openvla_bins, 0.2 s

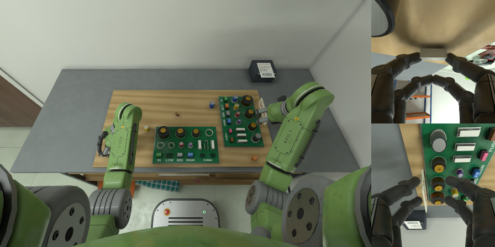R 340 -22 704, 0 17 99, -100 0 0, 37, tips 18 -27 146, 18 26 146, -18 26 147, -18 -26 147. L -360 119 742, -61 60 51, 39 80 -46, 33, tips 19 25 146, 18 -24 146, -18 -5 140, -18 5 140. Base. Head 0 60. Camera 745, 0 -50 -87

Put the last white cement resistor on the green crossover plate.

128 128 128 128 128 128 75 128 128 128 128 128 128 128 128 128 128 128 128 129 110 120 128 135 140 37 128 130 130 128 126 131 128 125 130 128 130 130 128 128 128 128 128
